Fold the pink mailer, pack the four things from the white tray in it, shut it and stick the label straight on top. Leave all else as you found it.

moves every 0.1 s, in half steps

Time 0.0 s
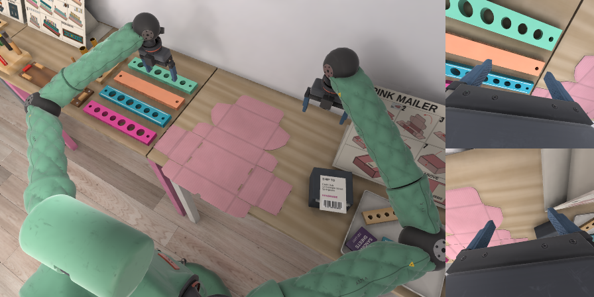C559 R569704396500600500589500454110e613701290 L429714460500600500589500454110e321711423

R501498497 L501496497
B498502499
B491506496
B483511493
L494494494 B475516490
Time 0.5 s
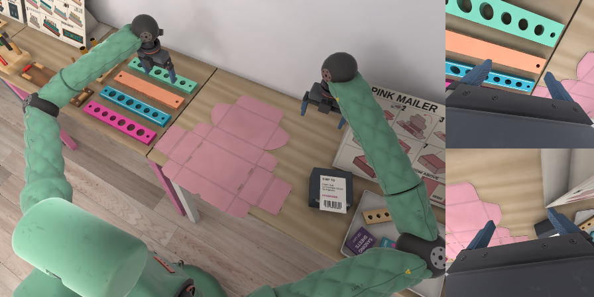C559 R567704391500600500588500452110e610701285 L427714457500600500588500452110e318711422

B466522486
B459527483
B453531480
B449534479
B446537477
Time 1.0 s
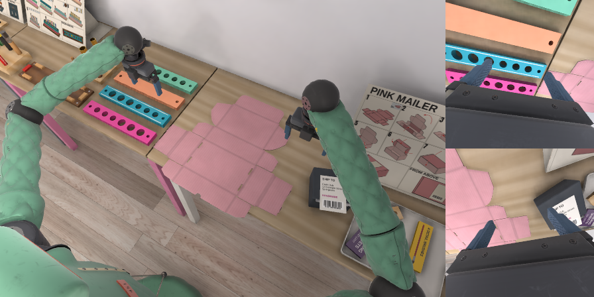C559 R550704366500600500584500446110e587701260 L415714443500600500584500446110e305711416

B444538476
B443538476
B443538477
B447535479
B449534479
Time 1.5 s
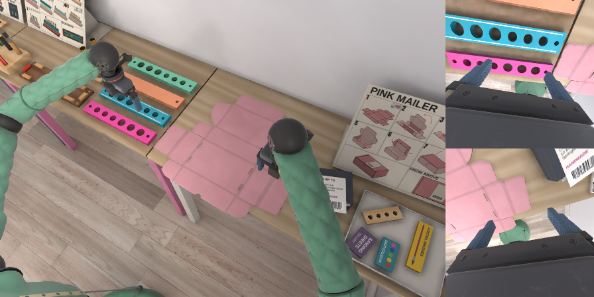C559 R526704339500600500579500439110e555701230 L399714427500600500579500439110e288711409

B455530481
B462526484
B469520487
B476515490
B485510494
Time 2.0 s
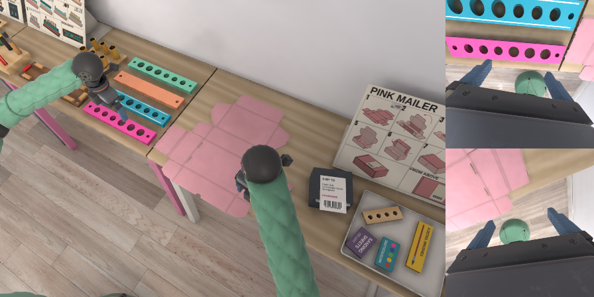C559 R512704324500600500576500435110e532701212 L390714418500600500576500435110e277711406

hold
hold
hold
hold
hold
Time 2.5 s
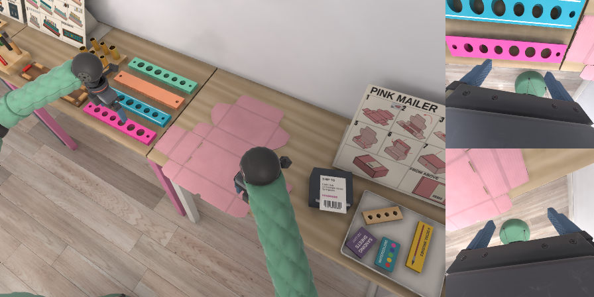C559 R512704323500600500576500435110e530701210 L389714418500600500576500435110e275711406

hold
hold
hold
hold
hold
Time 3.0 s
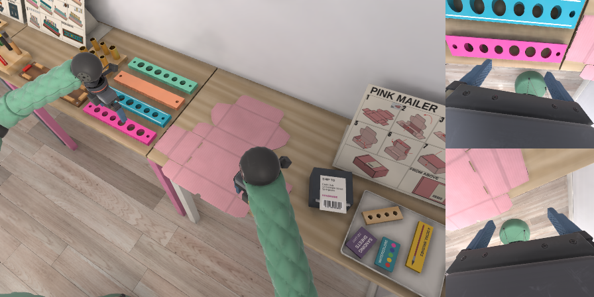C559 R512704323500600500576500435110e531701210 L389714418500600500576500435110e275711406

R494498499501502502500
R491500501502502503500
R487502506506502506500e499500503
R484502508507504507500e500498500
R479502511506508510500e500498500
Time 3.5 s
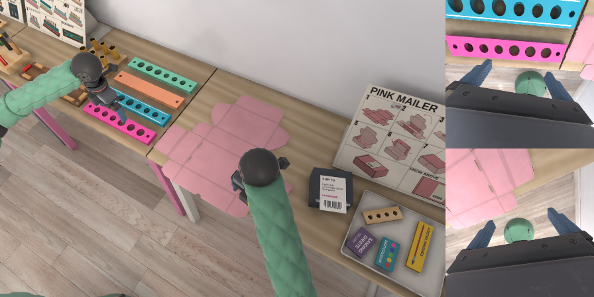C559 R509705325495600504574506433110e531700209 L389714417500600500576500435110e275710406

R475506513507508512500e500502507
R471504514508510514500e500502500 L499496498
R466506514509512518500e500502500
R461500517510512520500e501496497
R458506519511514521500e500504500
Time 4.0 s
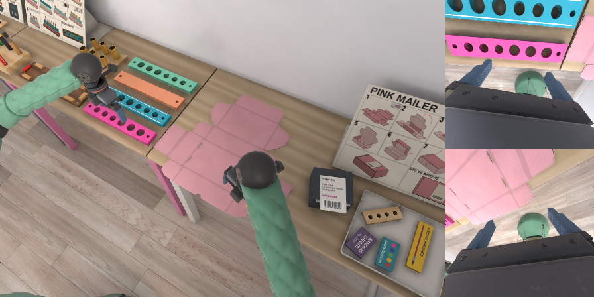C559 R499707330481597513564522427110e531699208 L389714417500600500576500435110e275711406

R454498521511518526500e500498500
R451500519509520530500e501496494
R447498521509522532500e499500494 Le508502502
R444492523508524535500e501498497
R443488522507526538500e502496492
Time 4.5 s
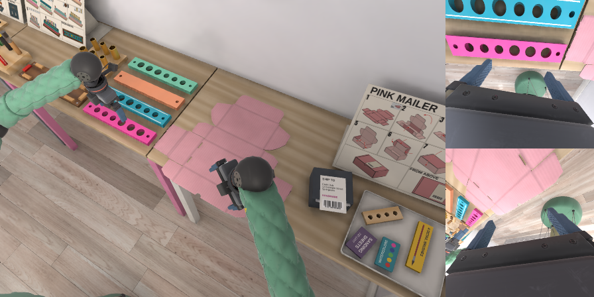C559 R486706337459587527538544419110e531697205 L389714417500600500576500435110e275710406

R444486521505528542500e502500492
R447480524503530546500e502500492
R448476526500534549500e502500492
R454472524497534552500e501500490 Le508500502
R459468525495538555500e500498488 Le508502502
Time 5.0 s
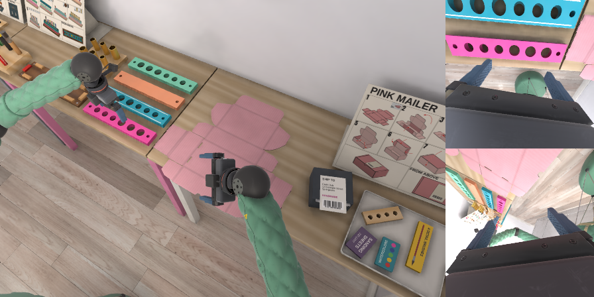C559 R472701345436563544491550414110e531695200 L389714417500600500576500435110e275710406

R467466526492540559500e501498487 Le508504502
R477462527489540561500e500498488
R486462530487542565500e500500488 Le511502503
R499462532483544567500e500500488 Le515510502
R512464530481544568500e500500486
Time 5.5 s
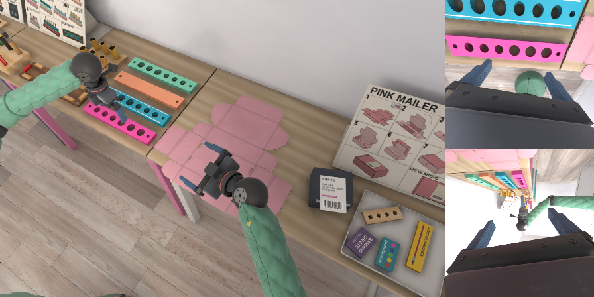C559 R469691354431529566436517425110e531692195 L389714417500600500576500435110e275711406

R524468530483544570500e500500488
R535476530481546571500e500502486
R548476527477546573500e500500488
R556478526478546575500e501506490
R563478525481546575500e500502496
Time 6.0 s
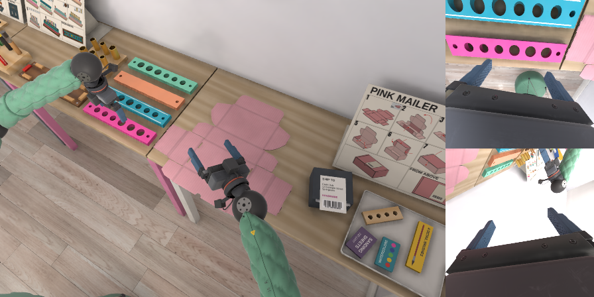C559 R481685362455502589421453461110e531690189 L389714417500600500576500435110e275711406

R566476522482546577500
R566478518483544574500
R562474516484542569500e501500509
R554480511484540564500e501502513
R548488505483538563500e501502516
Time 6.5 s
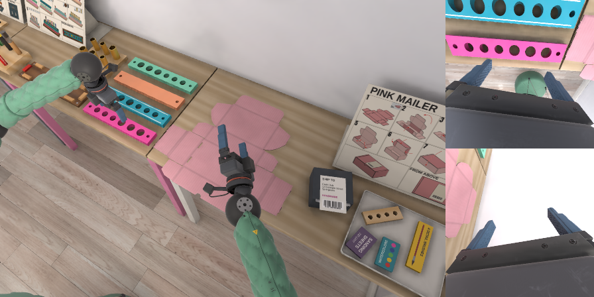C559 R498681366494499600461408496110e531688188 L389714417500600500576500435110e275710406

R539498499481536559500e500500519
R532510494477534557500e500496519
R527520490476532555500e500494519
R524530485474534556500e499492522
R521534480471534556500e499490522
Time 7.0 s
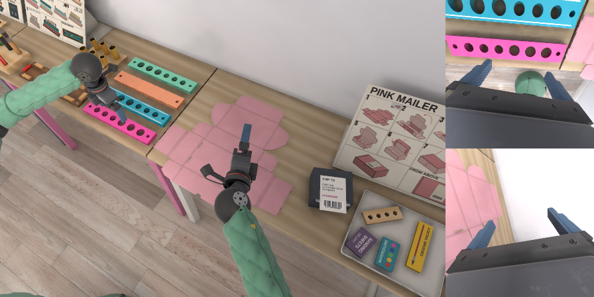C559 R506687363520524595518404521110e531686190 L389714417500600500576500435110e275711406

R522544475468536558500
R522548472468540558500
R522550467466544559500
R522548463466548559500e497480533
R521542461468550555500e497480533
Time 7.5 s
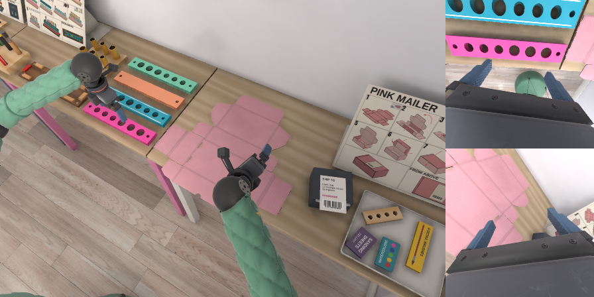C559 R512700355529563572574437524110e531682195 L389714417500600500576500435110e275711406

R519534459471552551500e497482533
R515532455470552547500e497486533
R510524456472552541500e496486535
R506516456473550536500e495484534
R502510458472546531500e496486531
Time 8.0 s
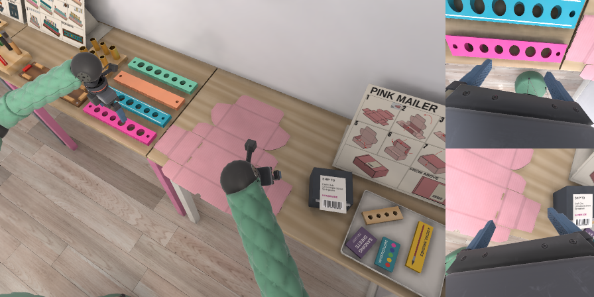C559 R515708344525589539597476493110e530677200 L389714417500600500576500435110e275711406

R499504461474542526500e496488531
R495500463476538522500e496490528
R495498463478534518500e497494525
R494494464479532516500e497490521
R493492467481530514500
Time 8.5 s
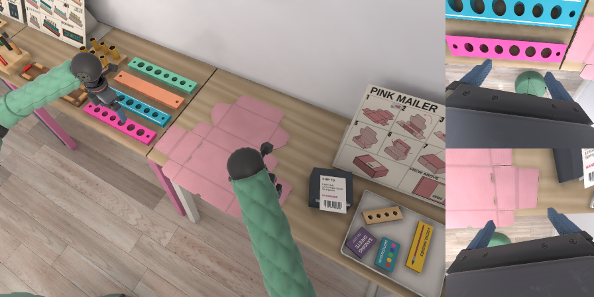C559 R514708334516598513593490464110e529673204 L389714417500600500576500435110e275711406

R492490472484524512500
R494490475485522510500
R495490477485518507500
R496490482487514506500
R496490486492512505500
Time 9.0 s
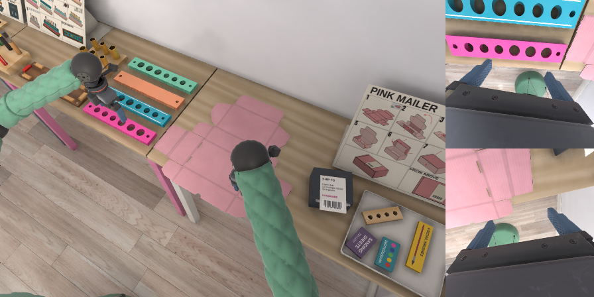C559 R512706329509600498586491449110e529671206 L389714418500600500576500435110e275711406

R497492488493508504500
R497496492497504502500
R499496494
hold
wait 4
R498496497
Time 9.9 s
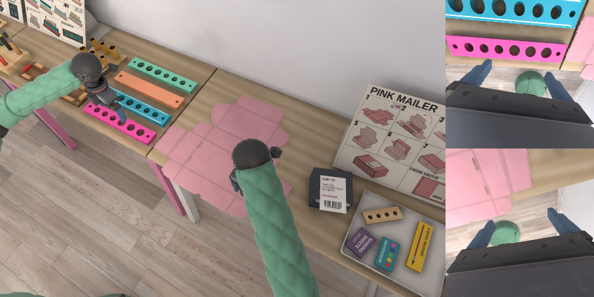C559 R512705328507600496584492447110e529671207 L389714418500600500576500435110e275711406

hold
hold
R501498497500500500460 L506498494e514498503
R501506497500502500460 L543502478500498500500e532474510
R501516497500502500460 L581508463500496500500e560450517
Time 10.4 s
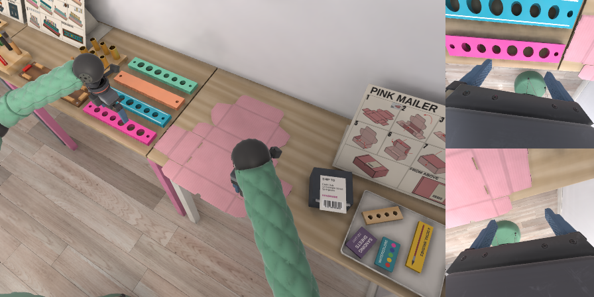C559 R511706327507600495584491446089e529671206 L393715416500600500576500436110e277708406

R502524496500500500460 L600508456500496500500e577438518
R502522496500500500460 L603508454502496499500e576432516
R498522497500500500460 L602510452502496499500e582434510
R498522497500500500470 L601510453502496499500e595458509
R499520498 L601510453499496498500e603486506
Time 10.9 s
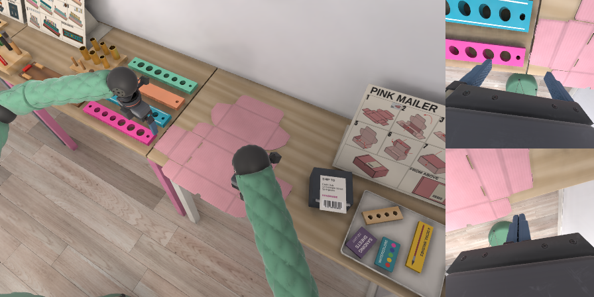C559 R512712327507600495584491446000e529673206 L420718404499600500579501439110e297692409

R499522498 L600512456499494498500
R497520499 L598510457
R497522499 L599512454502496499500
R499520498 L597510456502496499500e602506490
R499520498 L599510454501496497500e606502485
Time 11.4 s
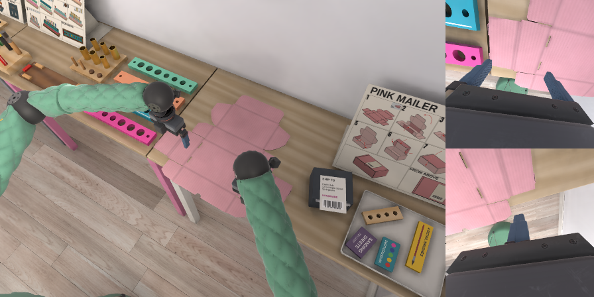C559 R512719327507600495584491446000e530676206 L447722391499600500582501442110e325692408

R497520499 L598510457499496498500
R497520499 L598512457500494500500
R497520499 L600512456
R497518499 L589510461501496497500e595508471
R496510500 L553504476e558504480
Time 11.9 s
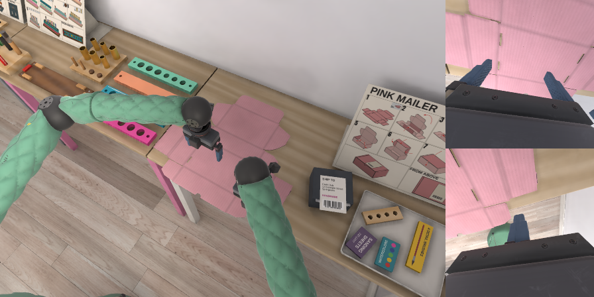C559 R512726327507600495584491446000e530679206 L474726379499600500584501446110e351692401

Re499504510
L496498500
hold
hold
hold
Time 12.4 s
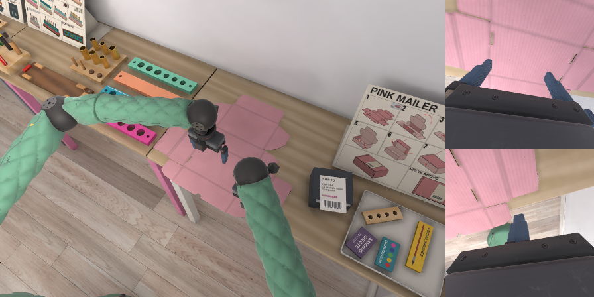C559 R512726327507600495584491446000e530679205 L476727378500600500584500446110e353691400

L497494499
hold
R496496500
L496496500
hold
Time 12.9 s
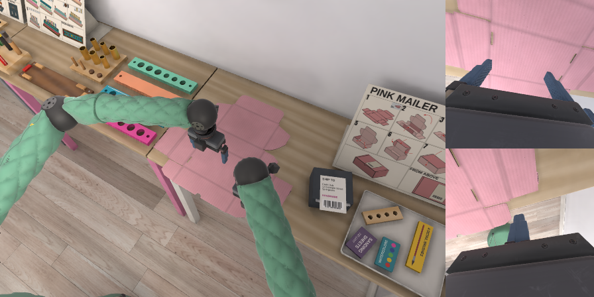C559 R512726327507600495584491446000e530679206 L476726378500600500584500446110e353691400

hold
R496506500 L489542502
R494516501 L483582506
R492522503 L485570507
R494520501 L492530503
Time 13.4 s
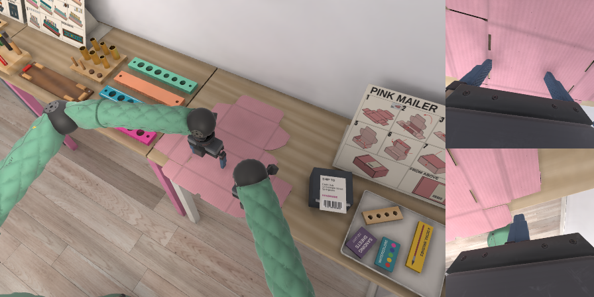C559 R511730328507600495584491446000e530680206 L474738379500600500584500446110e350698401

R493516500 L497508499
R493518500 L499508498
R492520503 L497512499
R494520501 L497514499
R494518501 L497520499500500500500
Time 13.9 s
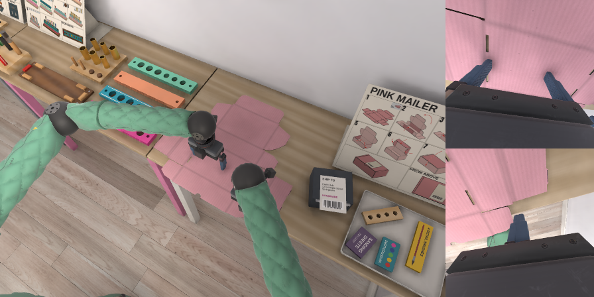C559 R510736328507600495584491446000e530683207 L474741379500600500584500446110e350700401

R494518501 L497526499
L498528501
hold
R499498503
hold
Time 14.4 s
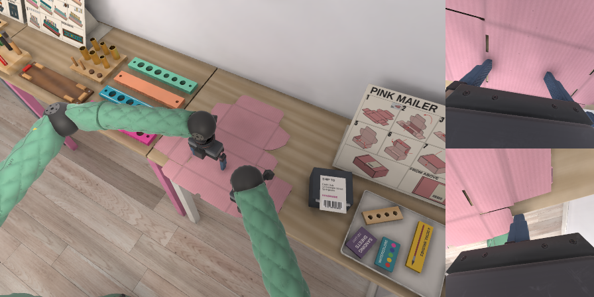C559 R509739328507600495584491446000e530685207 L474741379500600500584500446110e351700401

hold
hold
hold
R497494499
hold
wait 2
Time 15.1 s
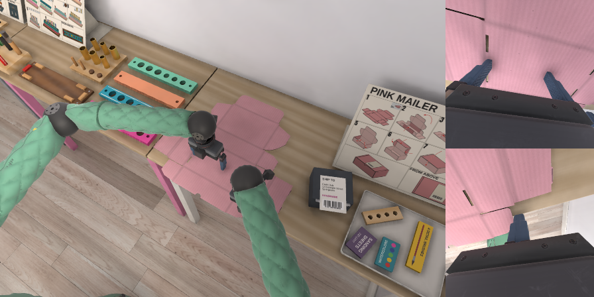C559 R509738328507600495584491446000e530685207 L474741379500600500584500446110e351700401

R497510502
R493520504
R490514506
R490500506502500499500e499500513
R488500507e499500513
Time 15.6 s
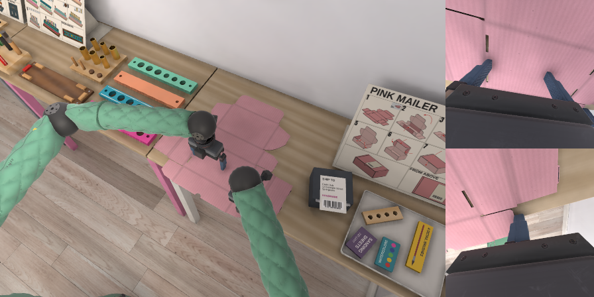C559 R508741329508600495584491446000e530686208 L474741379500600500584500446110e351700401

R485500507e498500515 L497528499
R485500507
hold
hold
R490500504
R493498504
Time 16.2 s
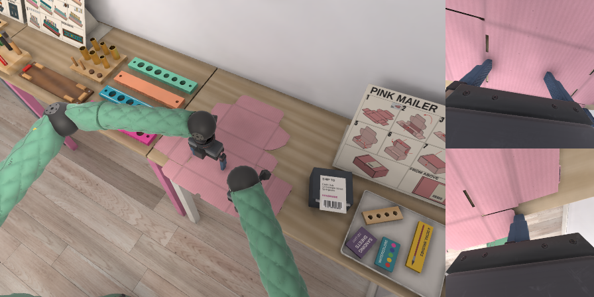C559 R508741329509600495584490446000e530685209 L474741379500600500584500446110e350700401

R493488504
R490476506
R480460510
R470450516503500505500
R458450527507500512500
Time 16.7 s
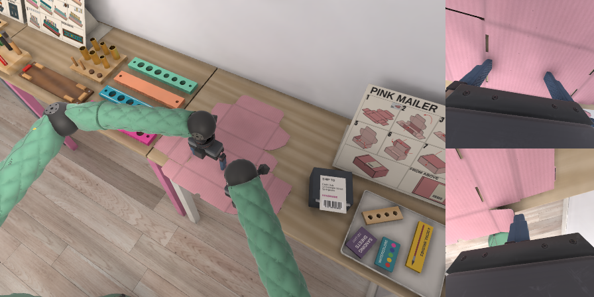C559 R505732331507600496584492446000e530682211 L474741379500600500584500446110e350700401

R442456536512500519500
R431480544516500525500e498514523
R427506546519500531500
R434528541521500534500
R445540532522500531500
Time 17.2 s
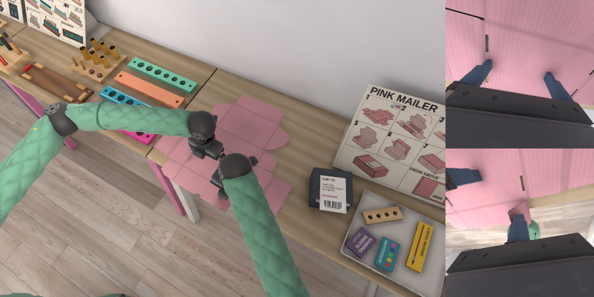C559 R489732342482598511582521447000e530687215 L474741379500600500584500446110e351700401

R466548517513500518500
R489538505503500505500
R524488485494500490500e500486500
R560442467485500476500e498446497
R589446468483500468500
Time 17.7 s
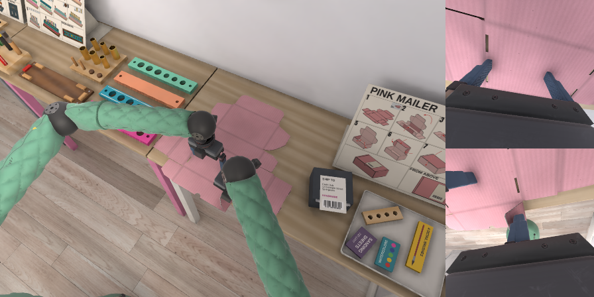C559 R495730339489599508583514446000e530687213 L474741379500600500584500446110e350699401

R604484485481500469500
R602508528486500478500
R592520567490500485500e485500578
R582524590494500490500e479502598
R580522594495500492500e474506599
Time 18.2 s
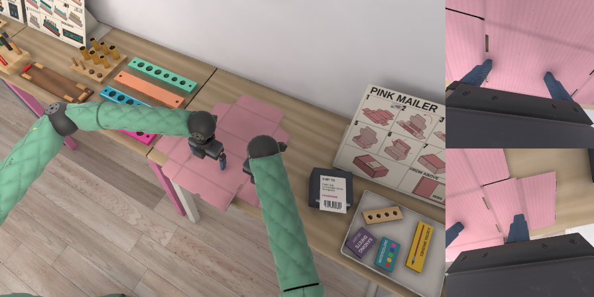C559 R521734352503600498584496446000e528683225 L474741379500600500584500446110e350700401

R579522592497500492500e470512603
R575524590497500492500e466516604
R550526565e472514579
R520526535
R502516515
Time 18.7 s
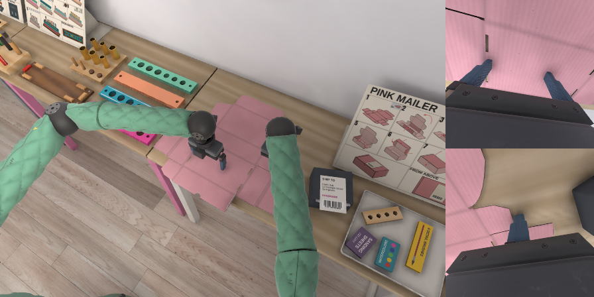C559 R535741368506600495584492446000e522685243 L474741379500600500584500446110e351700401

R492506510501500497500 L499528498
R488500507
R487498506
hold
hold
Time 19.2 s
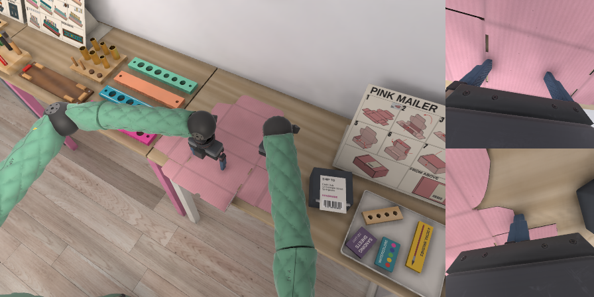C559 R534741369508600495583491446000e522685245 L474741379500600500584500446110e350700401

hold
hold
R490496504
R490486504
R489474505
R480460510502500503500
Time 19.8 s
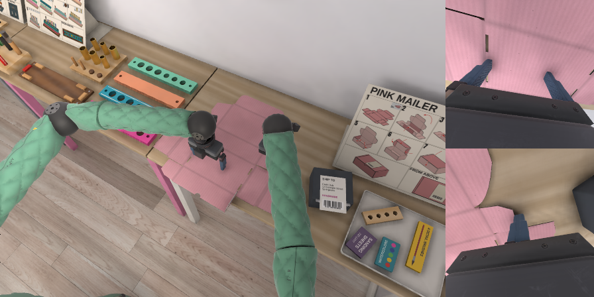C559 R533738369508600495583490445000e521684245 L474741379500600500584500446110e350700401

R470452516503500505500
R456448523506500510500
R440456533511498517500e488500526
R428480540514498526500e490520522
R428502543517500532500e494540520
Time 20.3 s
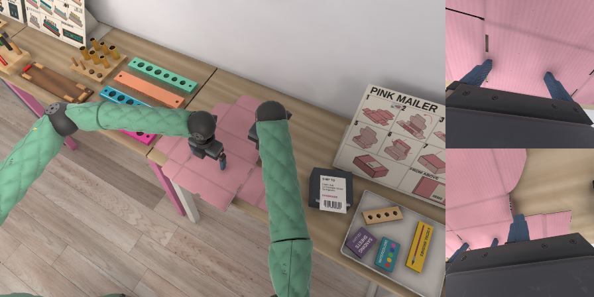C559 R520728377494600504584507446000e520682249 L474741379500600500584500446110e351700401

R437524539520500532500
R447542533519500531500
R465550520513500520500
R487540506504500507500
R523488483494500490500
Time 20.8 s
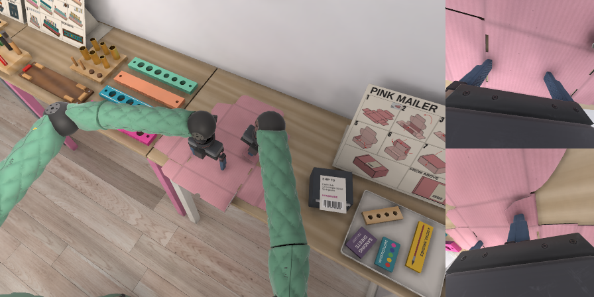C559 R512738383478597514581526447000e520694249 L474741379500600500584500446110e350700401

R554442462485500476500e497448502
R571446437484500470500e505444485
R576480417481500469500e512462462
R570510402485500476500e522488444
R557520396490500485500e527504426
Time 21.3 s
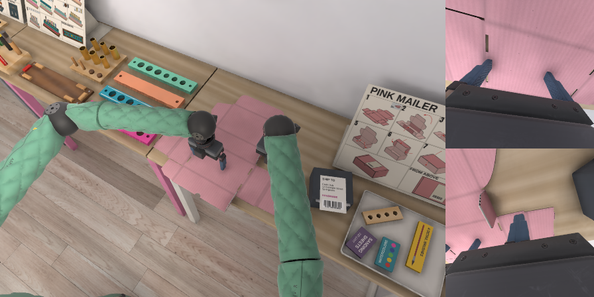C559 R530731362501600500584499445000e524683238 L474741379500600500584500446110e351700401

R553526389494500490500e528512414
R548524392496500493500e525514416
R541524403494500494500e519516425
R529524423495500496500e513516445
R508524460498500497500e506516475
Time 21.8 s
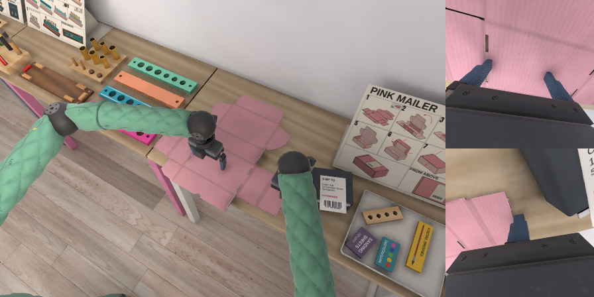C559 R541739336507600496583492446000e530685214 L474741379500600500584500446110e350700401

R490522492e500514504
R484514508
R486502508
R488500507
R488500507
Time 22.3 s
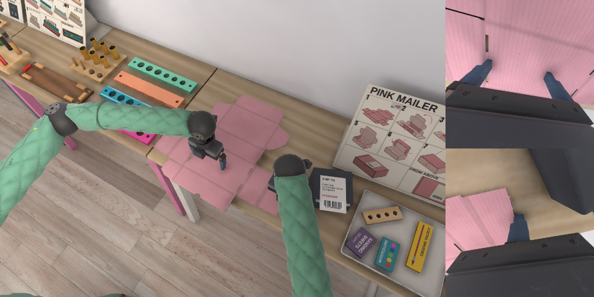C559 R538741337508600496583491445000e530686213 L474741379500600500584500446110e350700401

hold
hold
hold
R490498504
R492496505
R492486505
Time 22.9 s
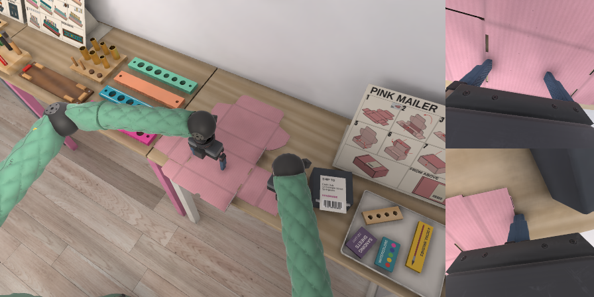C559 R538741337508600495583490446000e530686214 L474741379500600500584500446110e350700401

R490472506
R480456510502500503500
R468446517503500505500
R453446527506500510500e494486528
R436452538511500517500
